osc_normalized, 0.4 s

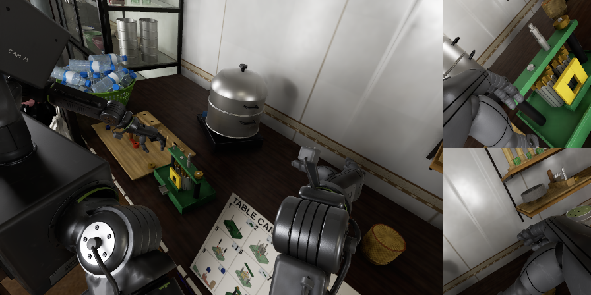R 341 -441 496, 81 48 -33, 53 -84 10, 81, tips 13 -10 103, 18 89 104, 3 90 105, -11 90 102, -24 88 86. L 498 119 156, 12 -19 -97, -67 71 -22, 43, tips 13 -11 104, 20 -67 105, 6 -68 105, -8 -34 56, -18 -33 50. Base. Camera -58 -408 752, 74 32 -59, 49 -86 14

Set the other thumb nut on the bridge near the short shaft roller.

[0.000, 0.000, 0.000, 0.000, 0.000, 0.000, -1.00, 0.000, 0.000, 0.000, 0.000, 0.000, 0.000, 0.000, 0.000, 0.000, 0.000, 0.000, 0.000, 0.000, 0.000, 0.000, 0.111, 0.200, -0.307, 0.184, 0.170, 0.356, -0.09, 0.000, 0.000, 0.000, 0.000, 0.000, 0.000, 0.000, 0.000, 0.000, 0.000, 0.000, 0.000, 0.000, 0.000, 0.000, 0.000, 0.000, 0.000]
